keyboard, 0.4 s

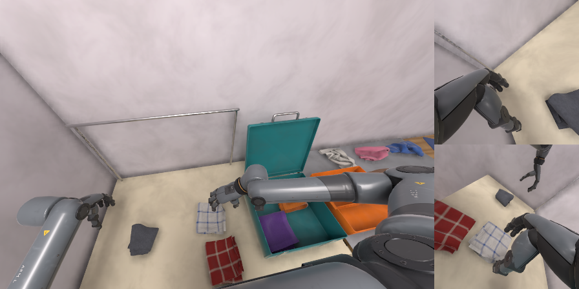R 32 628 252, -1 100 0, -100 -1 -5, 74, tips 17 2 124, 28 92 125, 6 92 124, -17 92 121. L -451 607 212, 4 98 -20, 18 -20 -96, 80, tips 17 2 123, 28 -94 125, 6 -95 124, -17 -94 121. Base. Head -10 45. Camera 758, 0 71 71, 100 0 0

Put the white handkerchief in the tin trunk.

R> a32 f39 s2 L> x1
